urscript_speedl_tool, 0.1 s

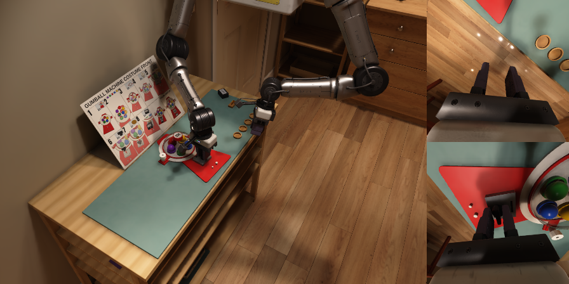R -36 945 923, 0 100 0, -81 1 59, 20. L 167 861 973, -25 95 -18, 7 21 98, 34. Base. Camera 999, 0 69 72, 100 0 0

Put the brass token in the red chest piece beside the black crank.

speedl(in_tool([0.012, 0.003, -0.070, 0.10, 0.14, 0.01]), a=5) # right
rq_move(201) # right
speedl(in_tool([0.032, 0.114, -0.025, -0.06, 0.01, -0.47]), a=5) # left
rq_move(206) # left
set_base([0.000, 0.000, 0.00])
